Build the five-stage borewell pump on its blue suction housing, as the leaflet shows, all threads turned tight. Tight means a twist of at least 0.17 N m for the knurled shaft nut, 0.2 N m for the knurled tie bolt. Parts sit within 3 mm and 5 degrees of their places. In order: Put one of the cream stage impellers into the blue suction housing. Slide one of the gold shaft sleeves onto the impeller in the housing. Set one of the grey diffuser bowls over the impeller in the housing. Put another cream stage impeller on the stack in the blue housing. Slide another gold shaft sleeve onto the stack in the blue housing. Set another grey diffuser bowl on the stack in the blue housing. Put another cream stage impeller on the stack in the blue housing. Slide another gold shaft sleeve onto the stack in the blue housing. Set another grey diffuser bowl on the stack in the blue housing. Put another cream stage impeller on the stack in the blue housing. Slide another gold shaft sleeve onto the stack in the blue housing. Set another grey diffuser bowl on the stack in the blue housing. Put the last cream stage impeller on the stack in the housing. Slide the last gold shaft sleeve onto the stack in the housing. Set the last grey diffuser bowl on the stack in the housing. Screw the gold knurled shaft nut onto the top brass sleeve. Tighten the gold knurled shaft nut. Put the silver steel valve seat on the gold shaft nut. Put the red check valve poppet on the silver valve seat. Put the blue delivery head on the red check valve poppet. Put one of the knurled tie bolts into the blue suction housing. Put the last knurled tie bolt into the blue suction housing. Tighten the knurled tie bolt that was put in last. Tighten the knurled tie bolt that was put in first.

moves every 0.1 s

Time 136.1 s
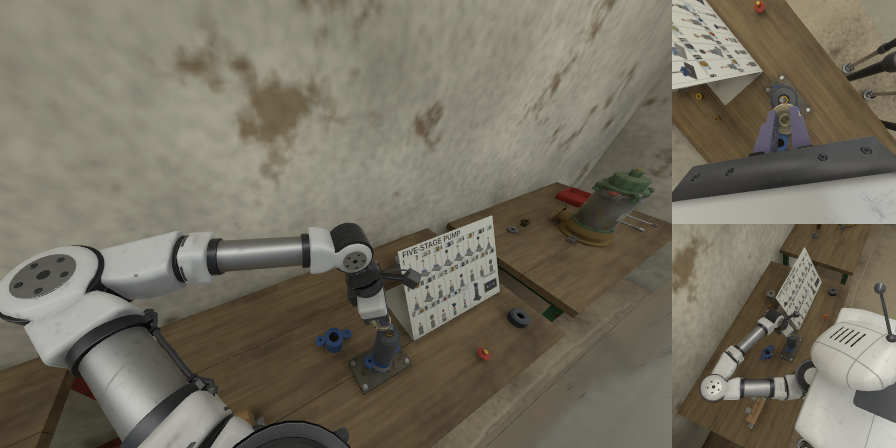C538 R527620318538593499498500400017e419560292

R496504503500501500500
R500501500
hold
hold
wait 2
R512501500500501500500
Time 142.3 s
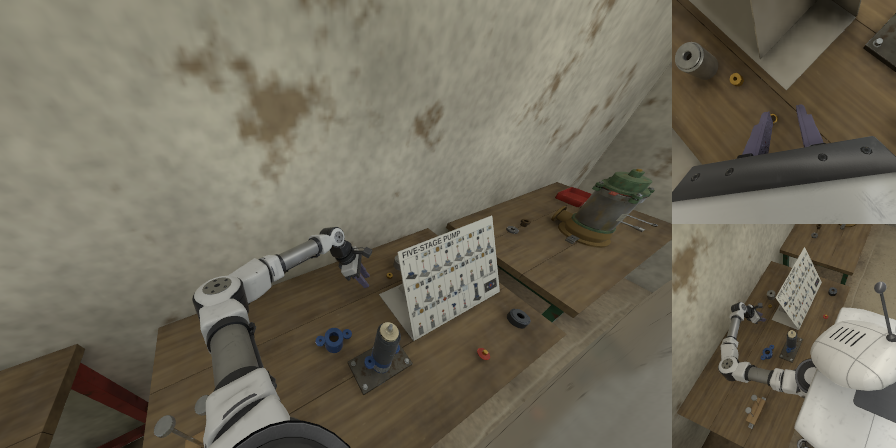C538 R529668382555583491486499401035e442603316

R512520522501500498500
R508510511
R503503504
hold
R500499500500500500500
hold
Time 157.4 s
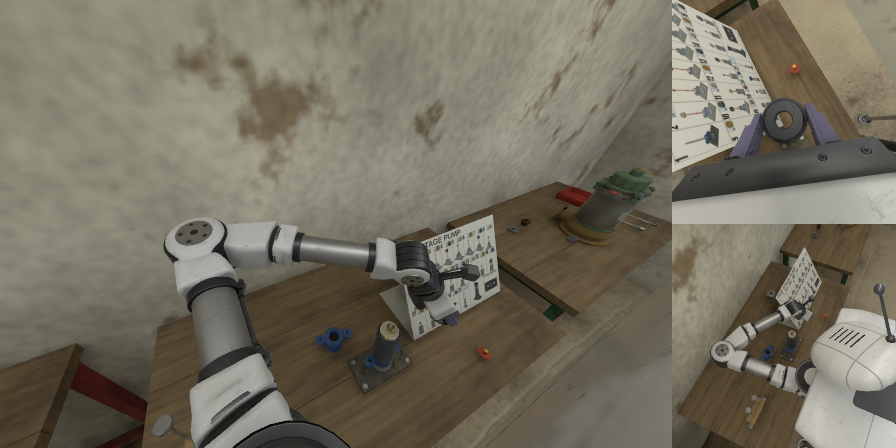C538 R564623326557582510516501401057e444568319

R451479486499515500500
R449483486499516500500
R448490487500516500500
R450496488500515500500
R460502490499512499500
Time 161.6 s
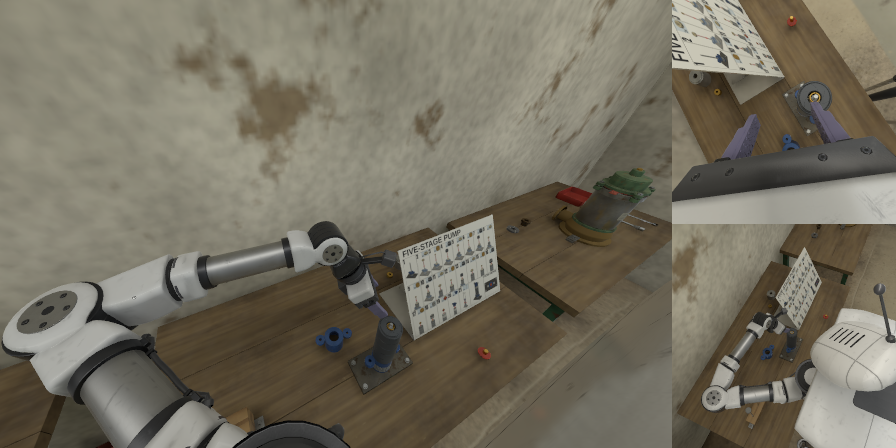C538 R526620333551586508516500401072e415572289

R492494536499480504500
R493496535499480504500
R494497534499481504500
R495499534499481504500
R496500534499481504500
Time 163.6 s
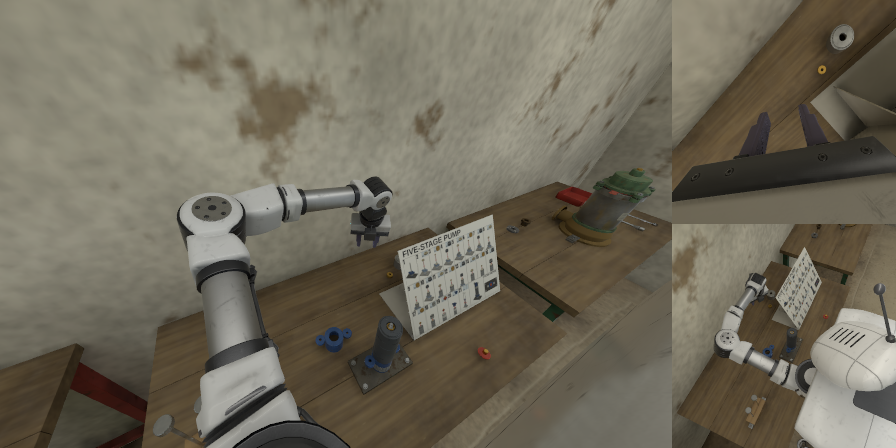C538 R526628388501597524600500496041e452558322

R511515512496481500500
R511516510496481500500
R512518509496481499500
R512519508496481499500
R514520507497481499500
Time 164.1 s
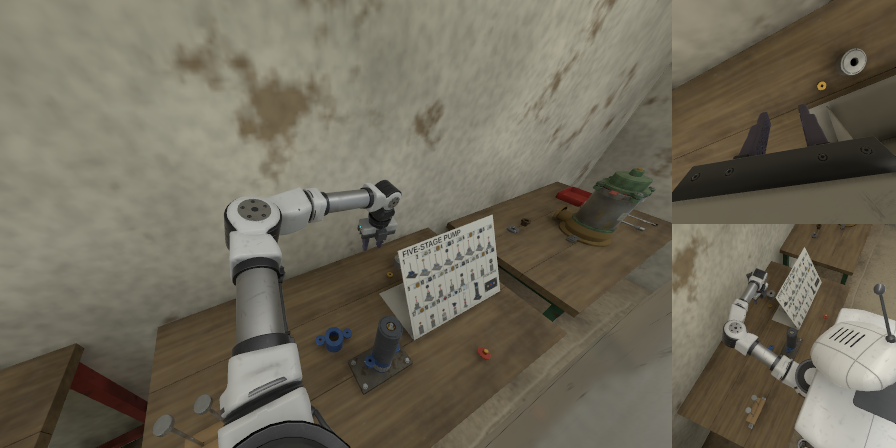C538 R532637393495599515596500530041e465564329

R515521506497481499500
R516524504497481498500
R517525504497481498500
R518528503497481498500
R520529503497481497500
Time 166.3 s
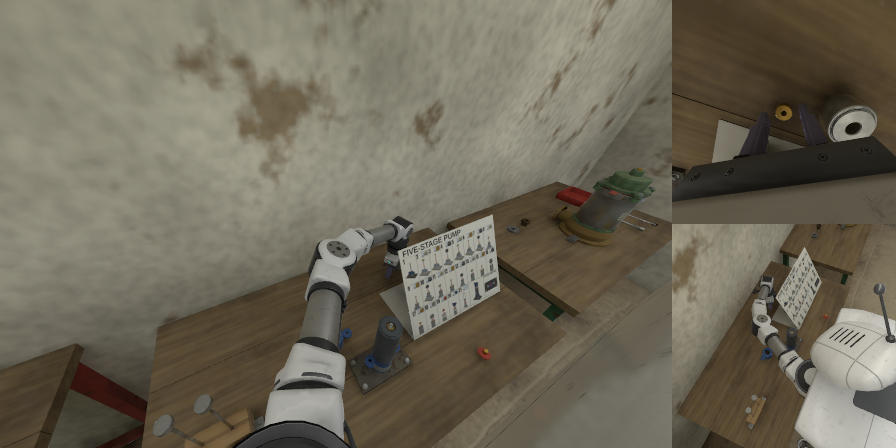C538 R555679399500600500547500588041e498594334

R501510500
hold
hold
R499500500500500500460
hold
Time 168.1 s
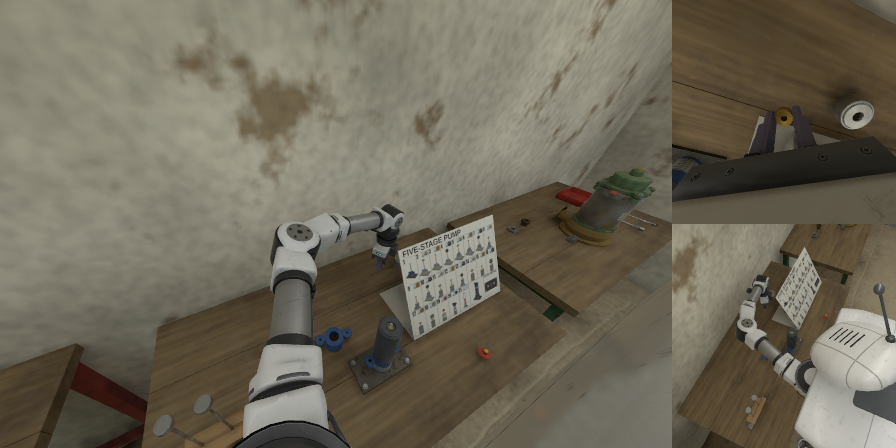C538 R541661394500600501551499586024e477580334

R472455482499502500500
R476455478499502500500
R480455473
R486458467499500500500
R491461462499499500500
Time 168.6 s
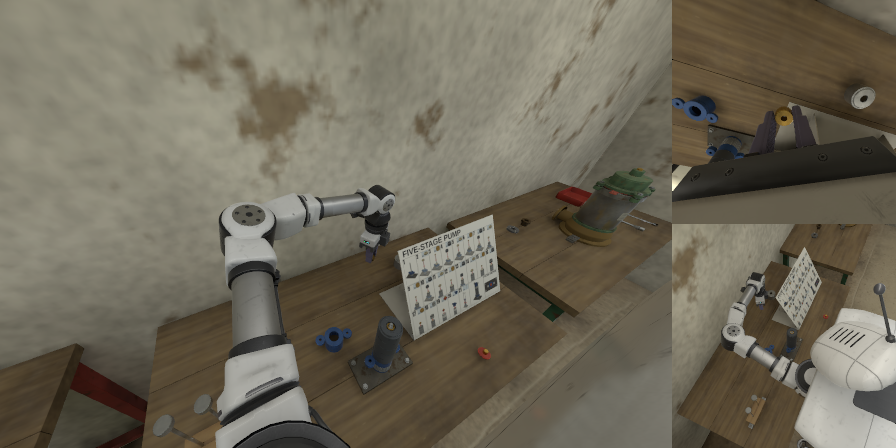C538 R530638382500600501553500585024e459564327

R497466456499498500500
R501470452499497500500
R504476449500496500500
R506480447499496499500e484490487
R508485446499496499500e485501491
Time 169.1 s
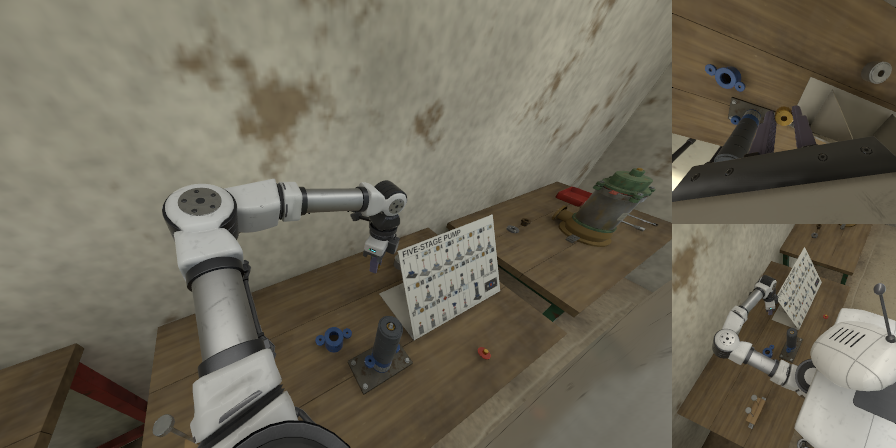C538 R530624358500600501549499587024e449552318

R509488446499497500500e489499493
R510491445500497500500
R511493444
R510498444e499494497
R509502448e500510504
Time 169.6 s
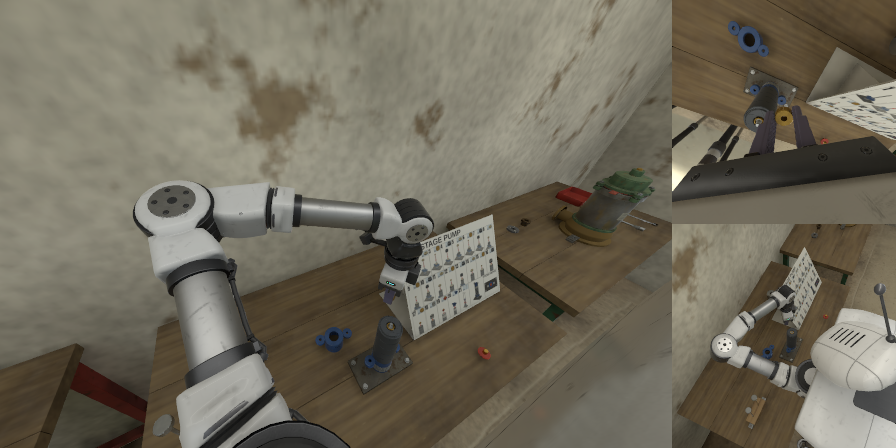C538 R534620330500600501545499589024e446549315

R507505459499501500500e501517508
R505506472499503500500e502511506
R503504485e502503503
R501502494e501501501
hold
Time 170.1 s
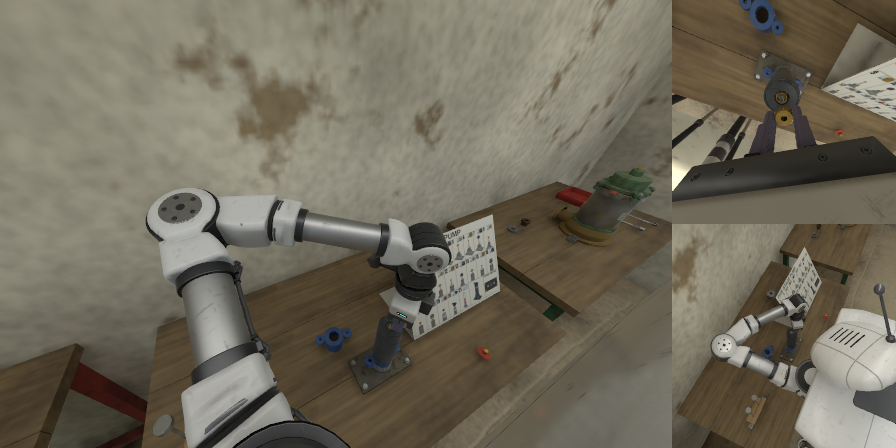C538 R536622317500600500547500588024e447553317

hold
hold
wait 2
R496501502
R492502504
R490503505
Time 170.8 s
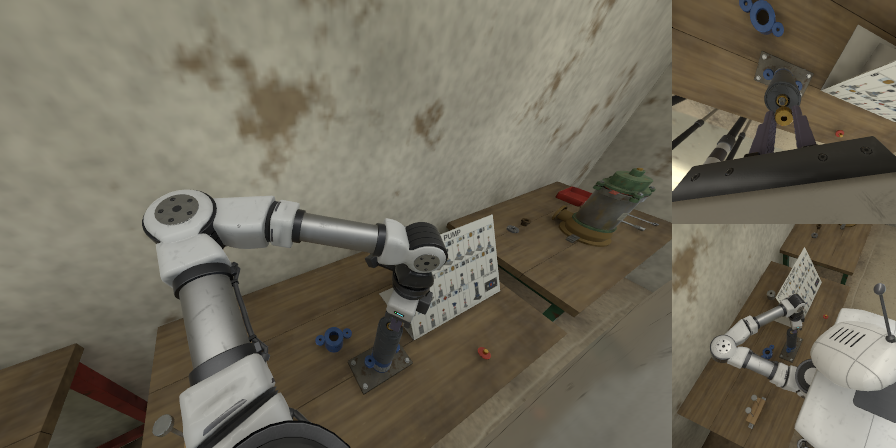C538 R535623318500600500547500588024e445554316

R493504504
hold
R499502501
R499504500
R500508500
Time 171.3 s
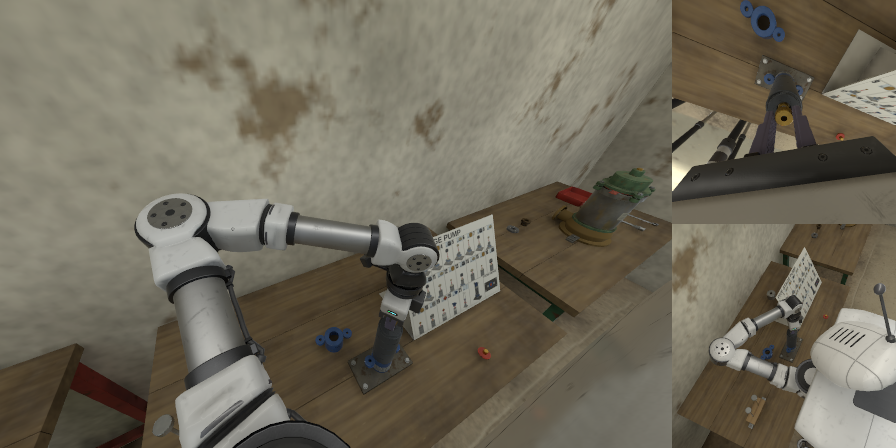C538 R533625319500600500547500588024e443555315

R500509499
R500507500
R500504500
hold
hold
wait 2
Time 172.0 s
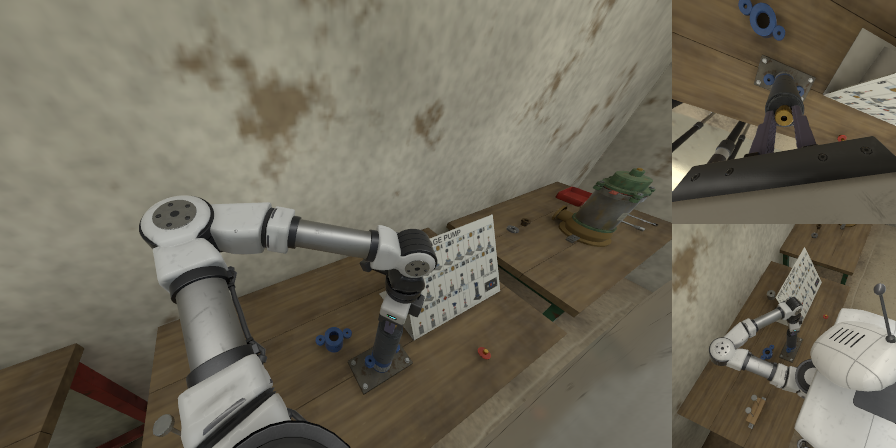C538 R533627319500600500547500588024e443556316

R500501501500522500500
R500501501500545500500
R500501501500556500500
R500501501499557500500
R500501501499557500500e498518504
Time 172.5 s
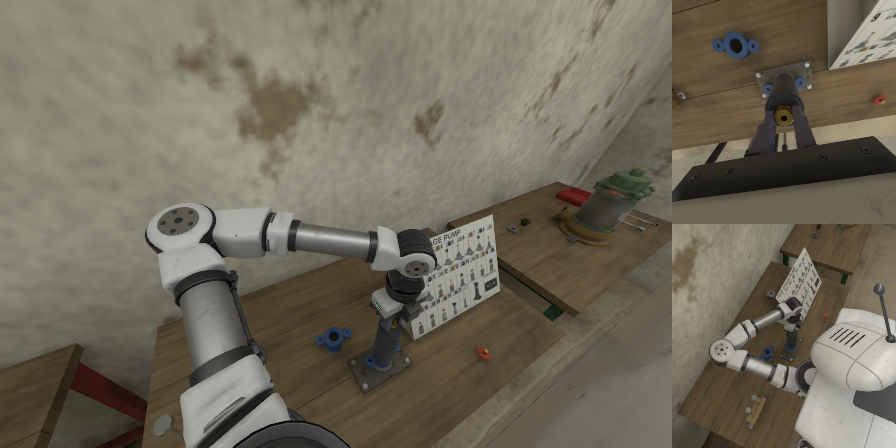C538 R533627319500600500592500538024e443560317

R501501501499557500500
R501501501500557500500
R501501500500558500500
R501501500500558500500
R501501500500558500500e499515503
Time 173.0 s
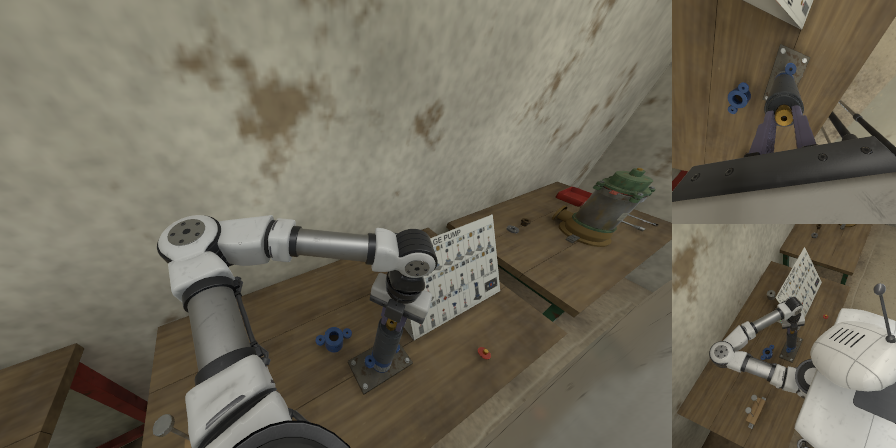C538 R533627319500600500588500452024e443567319

R501502500500557500500
R500502500499557500500
R500502500499558500500
R500502500499558500500e501513502
R500502500499557500500
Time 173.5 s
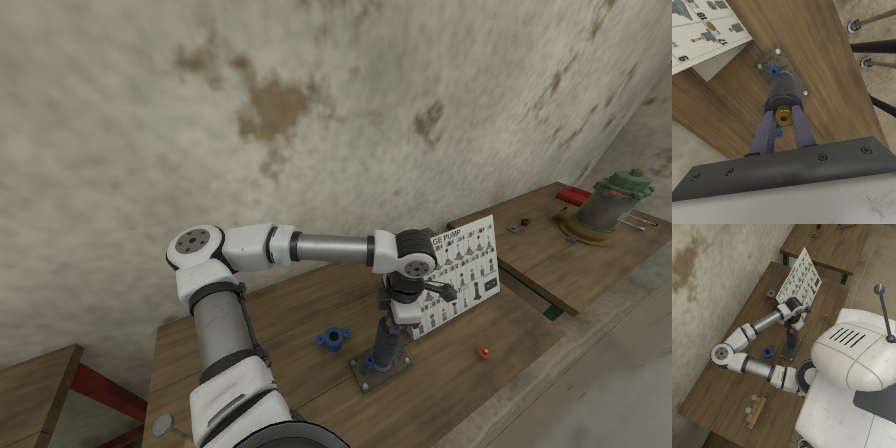C538 R533627319500600500497500400024e443573320

R500502500499557500500
R500502500499558500500e502514502
R500502500499558500500
R500502500499557500500
R500502500499557500500
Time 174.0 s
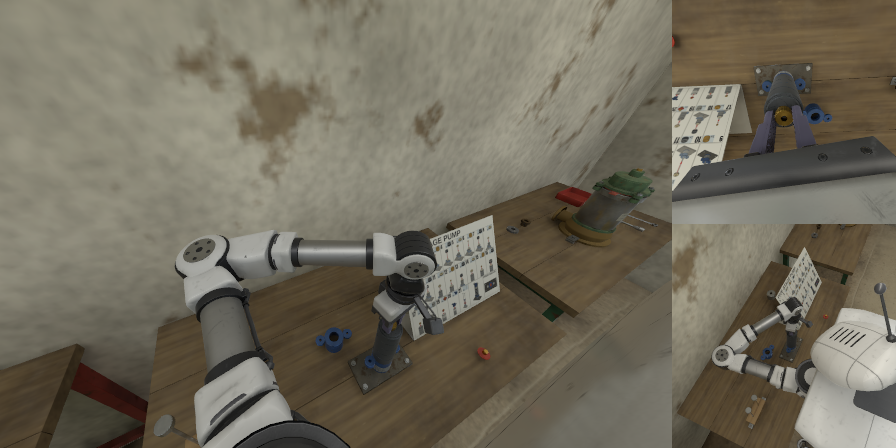C538 R533628319500600500415500448024e443579320

R500502500500557500500
R500502500500558500500e501510501
R500502500499558500500e501501500
R500502500499557500500e499492499
R500502500500557500500
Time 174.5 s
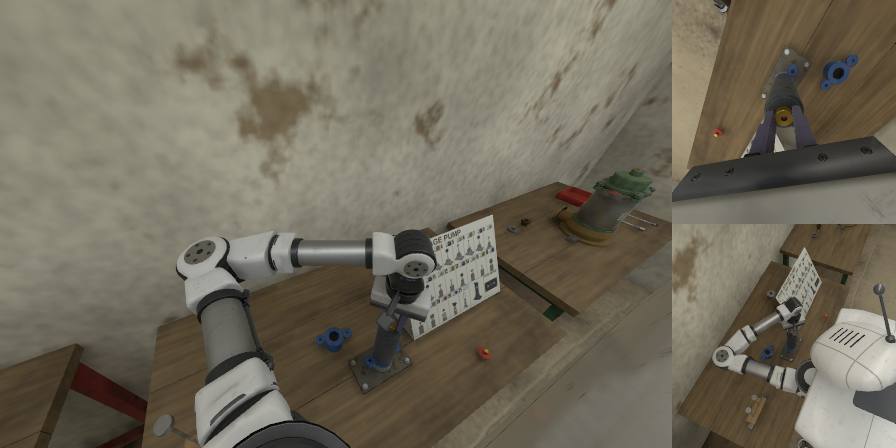C538 R533627318500600500406500534024e443580320

R500502500500558500500
R500502501500558500500
R500502501499554500513
R500502500500535500500
R500502500500515500500
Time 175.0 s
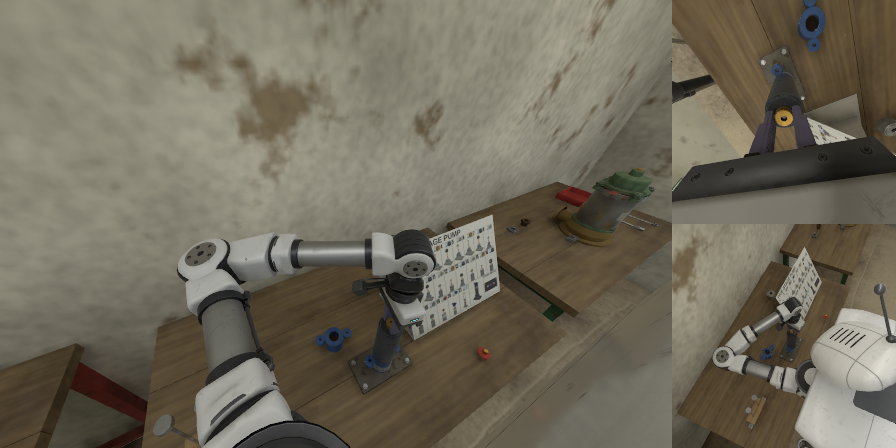C538 R533628319500600500476500597024e443582320

hold
hold
hold
hold
hold
R500500500500477500500
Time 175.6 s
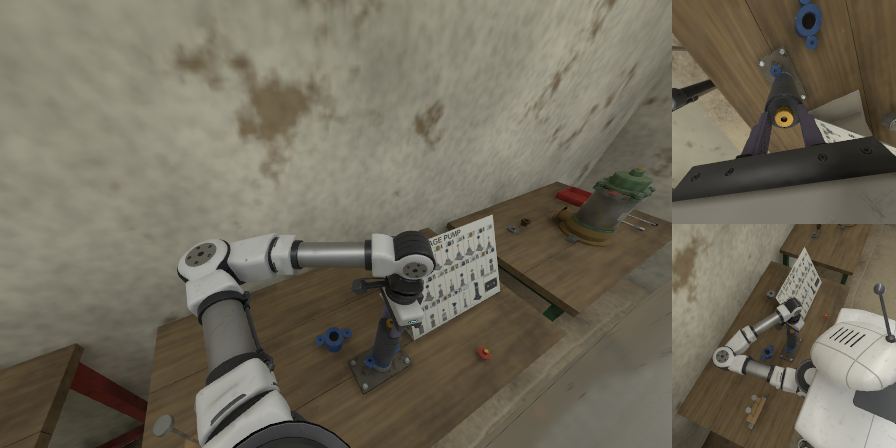C538 R533628319500600500477500597037e443582320

R500500500500455500500
R500500500500443500500
R500500500500443500500e499494499
R500500500500442500500
R500500500500442500500
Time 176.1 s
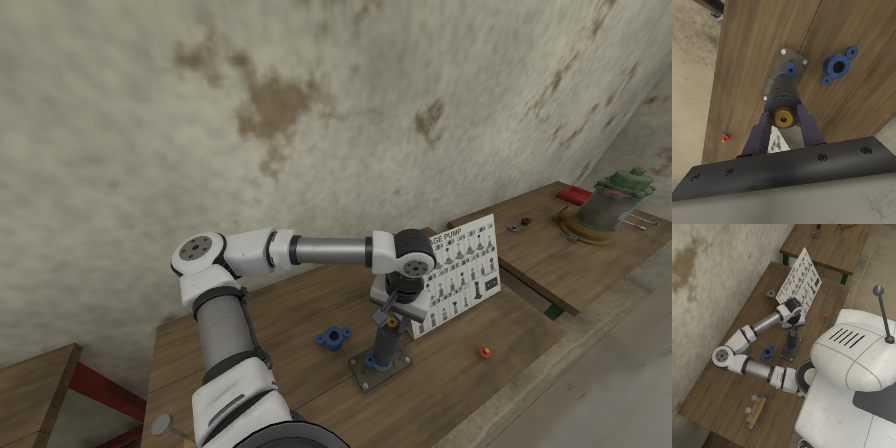C538 R533627319500600500406500535037e443577320

R500499500500442500500
R500500500500442500500e500491499
R500500500500442500500
R500500500500443500500
R500500500500443500500
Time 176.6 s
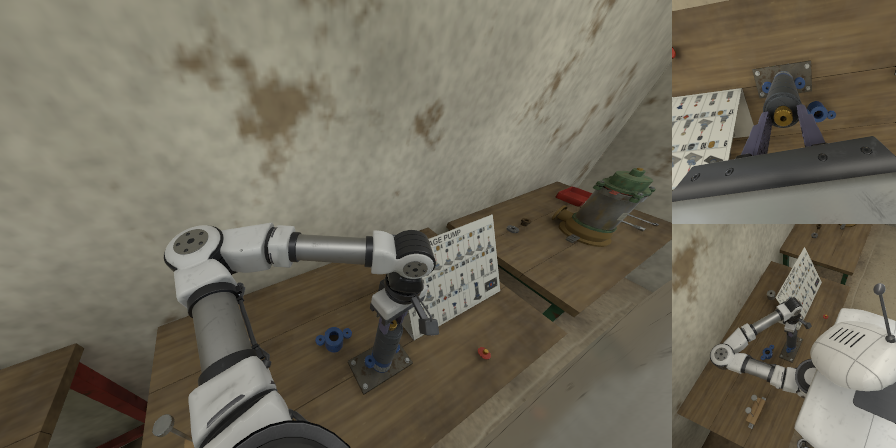C538 R533628319500600500421500439037e442573319

R500500500500442500500
R500500500501442500500e502491499
R500500500500442501500
R501500500500443500500
R500500500500442500500
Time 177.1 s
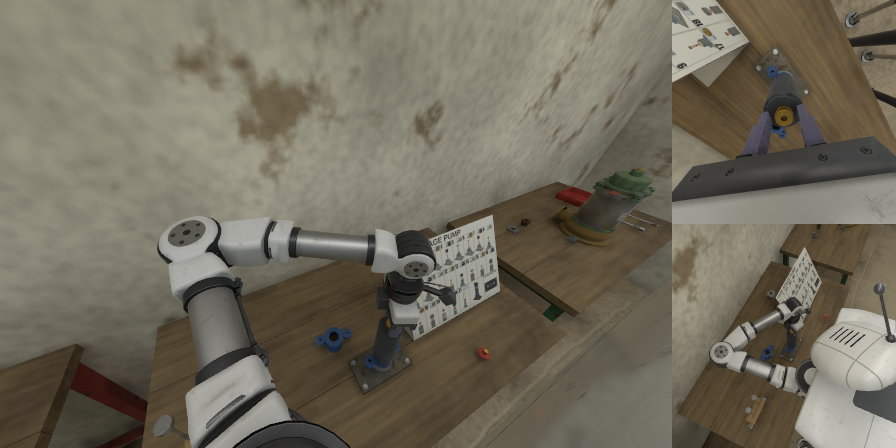C538 R533628319500600500510500400037e443567318

R500500499501442500500
R500500500501442500500
R500500500500443500500
R500500500500443500500
R500500500500442500500
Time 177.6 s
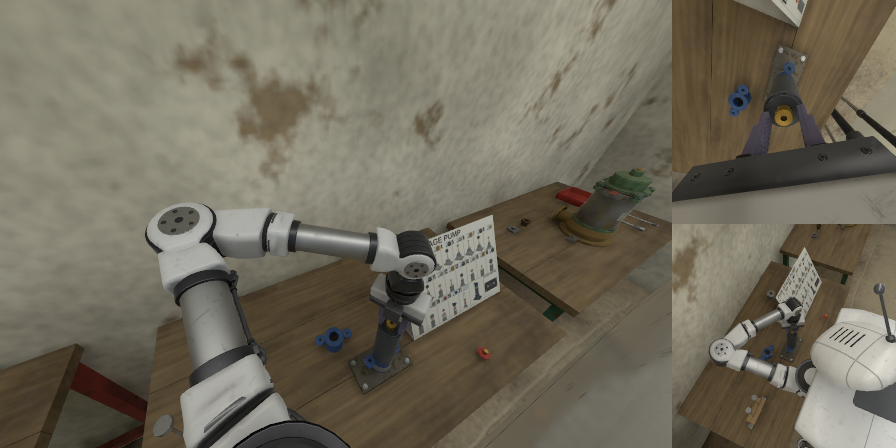C538 R533628318500600500590500456037e443559317

R500500500501442500500
R500500500501442500500
R500500500500442500500e501491497
R500500500500442500500e499505501
R500500500500443500463
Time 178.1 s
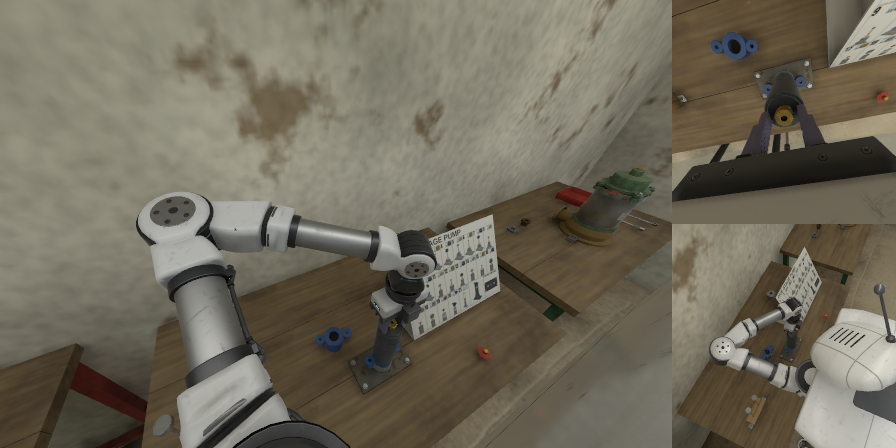C538 R533628318500600500585500553037e444554315

R500500500500443500500e502492498
R500499500500446500500
R500500500500464500500
R499500500500489500500
R499500499500520500500
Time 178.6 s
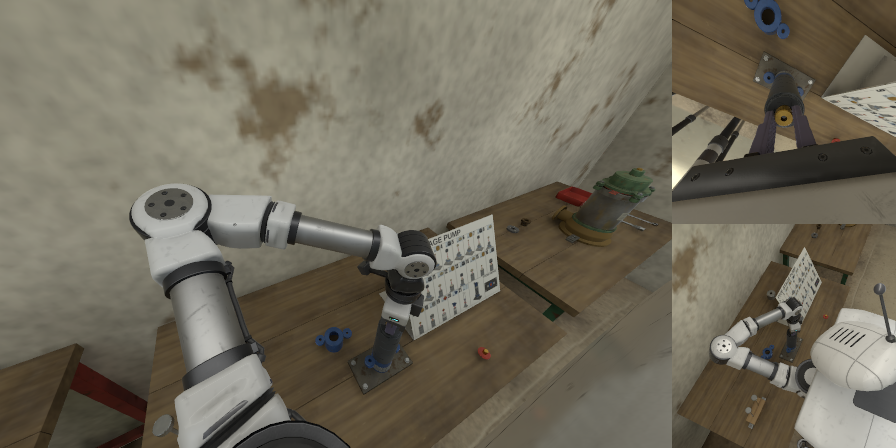C538 R533628319501600500542500591024e444550314

R499500499500544500500e496516504
R500500499500556500500
R500500500500559500500
R500500500500560500500
R500500500500559500500
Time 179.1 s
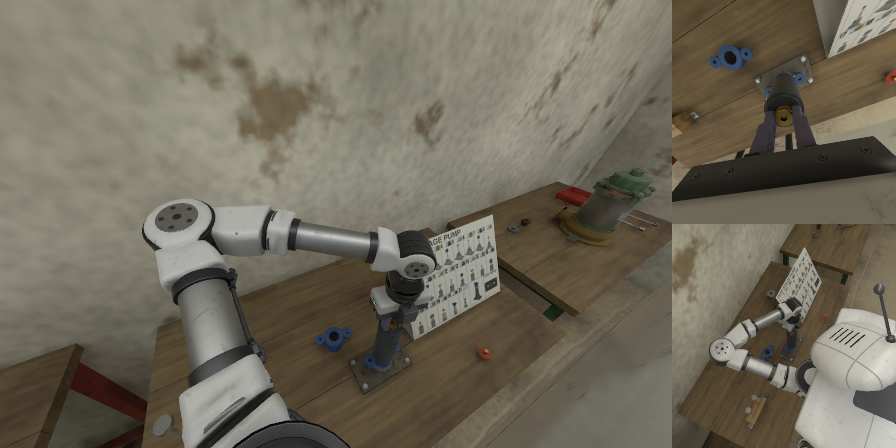C538 R533628319500600500599500516024e443557316

R500500500500559500500e498518504
R500500499500558500500
R500500499499558500500
R500500499499558500500
R500500499499559500500
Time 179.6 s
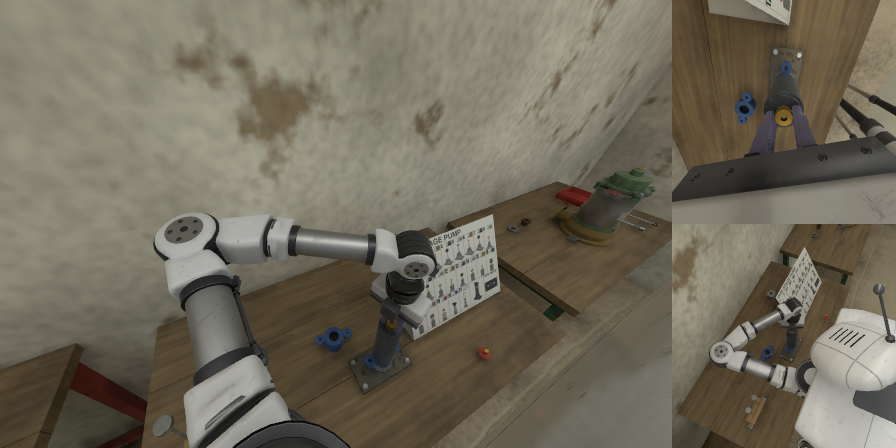C538 R533628318500600500566500425024e443565318

R500500499500559500500
R500500499499558500500e500516503
R500500499499558500500
R500500499499558500500
R500500499499559500500
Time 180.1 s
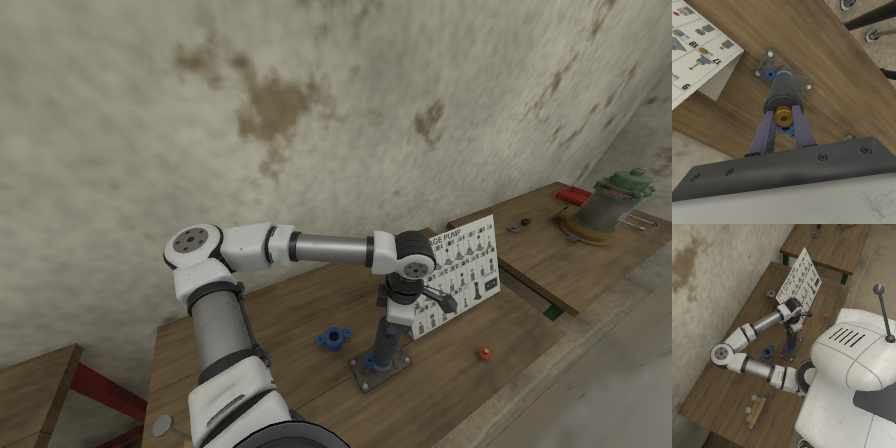C538 R533628319500600500470500405024e442572319

R500500499499559500500
R500500499499558500500
R500500499499558500500
R500500499499558501500e503512503
R500500499499558501500
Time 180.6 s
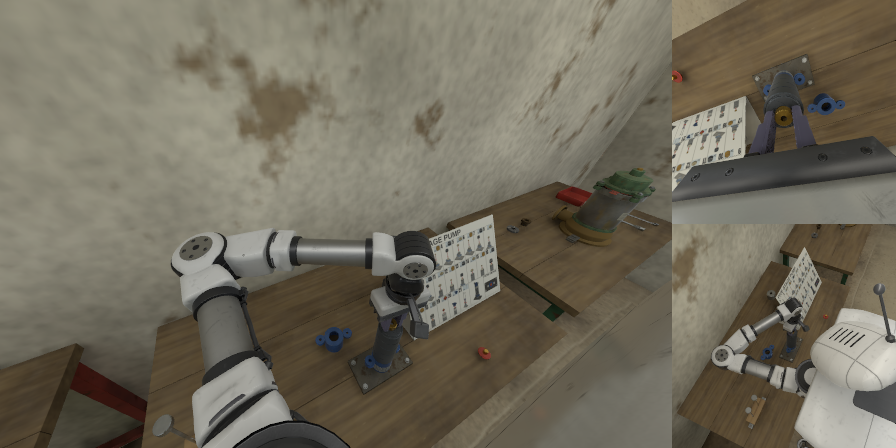C538 R533628319500600501403500476024e443577320

R500500499499558501500
R500500499499559500500
R500500499499559500500
R500500499499558501500
R500500499499558501500e502509502
